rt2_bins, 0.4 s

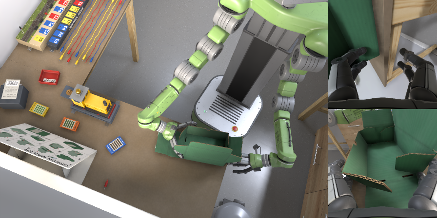R 586 -68 853, -21 92 -33, 98 22 0, 126, tips 19 -89 136, 18 102 129, -18 91 136, -18 -78 143. L 570 176 839, 49 -72 -49, -5 54 -84, 75, tips 18 47 147, 18 -44 146, -18 -47 146, -18 47 147. Base. Camera 1019 27 2281, -33 -19 -92, -55 84 2

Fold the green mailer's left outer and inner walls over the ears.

0 125 126 127 132 129 125 0 128 126 126 128 131 125 128 132 126 128 124 126 130 130 128 129 129 114 82 128 128 128 128 126 129 128 128 128 128 128 128 128 128 128
